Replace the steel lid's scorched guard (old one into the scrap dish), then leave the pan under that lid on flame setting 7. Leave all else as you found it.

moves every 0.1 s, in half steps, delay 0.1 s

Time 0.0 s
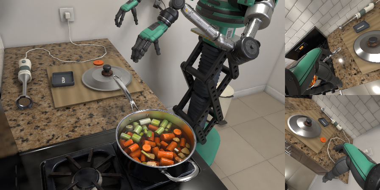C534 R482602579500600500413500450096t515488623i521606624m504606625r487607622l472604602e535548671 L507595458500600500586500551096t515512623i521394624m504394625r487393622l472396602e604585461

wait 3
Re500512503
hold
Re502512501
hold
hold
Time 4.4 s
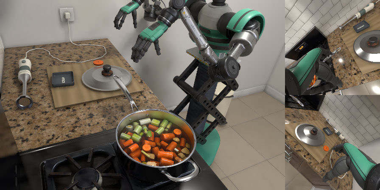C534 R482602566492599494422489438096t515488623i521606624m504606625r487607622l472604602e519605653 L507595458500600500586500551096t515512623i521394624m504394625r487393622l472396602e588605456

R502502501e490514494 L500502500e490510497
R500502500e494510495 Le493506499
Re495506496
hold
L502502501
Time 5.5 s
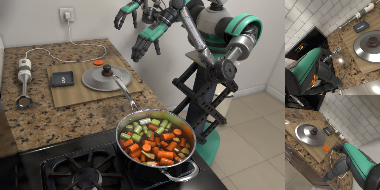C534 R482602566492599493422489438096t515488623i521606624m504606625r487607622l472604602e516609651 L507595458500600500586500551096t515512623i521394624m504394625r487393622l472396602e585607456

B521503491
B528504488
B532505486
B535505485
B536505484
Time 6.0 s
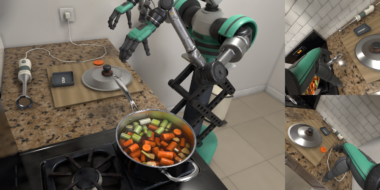C534 R473602563491599494420489441096t515488623i521606624m504606625r487607622l472604602e510609647 L494595455500600500588500548096t515512623i521394624m504394625r487393622l472396602e571607449

B534505484
B531504486
B527503488
B521503491
B514502494
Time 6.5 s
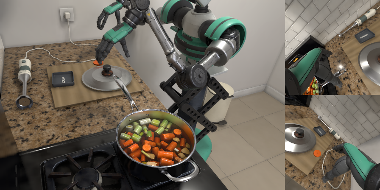C534 R458602560491599494417490446096t515488623i521606624m504606625r487607622l472604602e500609641 L474595450500600500590500543096t515512623i521394624m504394625r487393622l472396602e551607441

hold
hold
hold
hold
hold
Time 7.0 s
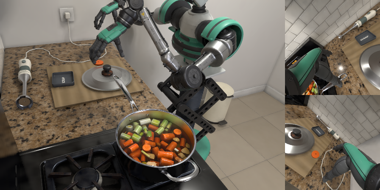C534 R456602559491599494416489446096t515488623i521606624m504606625r487607622l472604602e498609640 L470594450500600500591500542096t515512623i521394624m504394625r487393622l472396602e547607439

hold
hold
hold
hold
hold
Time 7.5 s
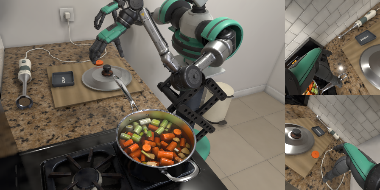C534 R456602559491599494416489446096t515488623i521606624m504606625r487607622l472604602e498609640 L470595449500600500591500542096t515512623i521394624m504394625r487393622l472396602e547607439

Li501500500r500507501l500501501
Li502500500m501500500r500533498l502518507
Lm502500500r502561474l505549500
Lr502553453l507561474
Li501500500r504527453l505541452
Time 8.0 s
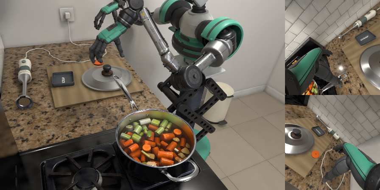C534 R456602559491599494416489446096t515488623i521606624m504606625r487607622l472604602e498609640 L470595450500600500591500542096t515512623i523395624m505394625r486433616l474421609e547607439

Ll503514463
Lr500501492l500500484
Lr500500498l500499496
Rt504502501i500502499 Lr500500498l500499497
Rt531521502i501510496m500507499r500502499 Lr500500498
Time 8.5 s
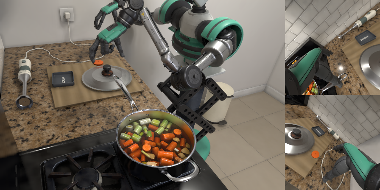C534 R456602559491599494416489446096t515488623i521606624m504606625r487607622l472604602e498609640 L470595450500600500591500542096t515512623i524395624m506394625r490460569l478462562e547607439

Rt555551491i503526485m500518496r499512496l498504498 Lr500500498
Rt553577470i505533478m500531489r497520491l494509493
Rt517586455i504526478m500531485r496531480l491515487
Rt488565462i503516484m501522486r496523483l491515485 Lr500500499
Rt479534480i501506493m501511491r498513489l494510489
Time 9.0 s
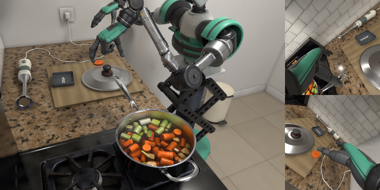C534 R456602559491599494416489446055t580567596i525637605m504638615r485630611l467612597e498609640 L470595450500600500591500542096t515512623i524395624m506394625r490460567l478461560e547607439

Rt487511495m500506494r499502498l497503496
Rt494499504i501493507m500485511r500492507l499502498
Rt492491512i502485513m500427518r503452521l501482512
Rt486485515i503478516m501395482r506408499l509440510
Rt478484511i502482511m501420444r507412456l516421479
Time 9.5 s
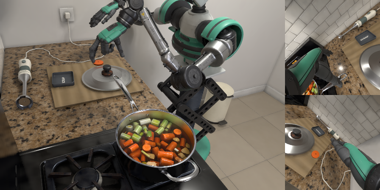C534 R456602559491599494416489446022t558599580i527635606m504637615r483635607l461618591e498609640 L470595450500600500591500542096t515512623i524395624m506394625r490460566l478461560e547607439

Rt481489506m501467448r505453441l512445452
Rt489492503i500498500m500496477r502489463l509483458
Rt497497500i500499500m500500493r500499489
Rt500497501i501501499m500501495r500500494l501501495
R501500498499498502500m500501496l500500498 L500500503500502500500t500495501i500508501m500505500
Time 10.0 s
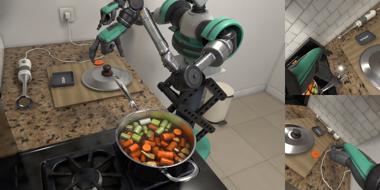C534 R456602559491599494416489446000t533580594i528608623m505539568r490537563l478537557e498609640 L470595450500600500591500542096t515512623i524395624m506394625r490460566l478461560e547607439

R505504494497494503500t500499500 L499502507500508500500t500490501i500514501m500511500e505498494
R509510484493488505500i500504498l500500499 L498504512500516500500t500489501i500513500m500512500e510494488
R509516474491480508500 L497506519500526500500t500487500i500511500m500512500e514494486
R506520465488476511500 L497508526500534500500t500488500i500512500m500512500e517492483
R501522462485472511500 L495510530500538500500t500488500i500505500m500512500e513494488
